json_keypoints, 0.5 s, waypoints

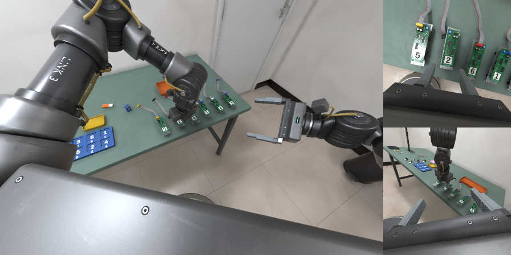R 425 -138 250, 26 92 -31, 90 -11 43, 110. L 501 144 80, 26 23 -94, 66 -76 0, 55. Camera 121 14 575, 56 11 -82, 19 -98 0
{"right": {"points": [393.1, -248.1, 286.6, 366.3, -130.8, 222.1, 482.9, -145.7, 277.8]}, "left": {"points": [469.8, 116.5, 192.8, 525.3, 115.2, 80.0, 476.2, 171.9, 80.1]}}

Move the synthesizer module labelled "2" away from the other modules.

{"right": {"points": [392.6, -248.3, 286.8, 365.9, -131.0, 222.4, 482.4, -145.9, 278.1]}, "left": {"points": [481.7, 134.3, 129.5, 537.4, 132.3, 16.8, 489.1, 189.6, 16.9]}}
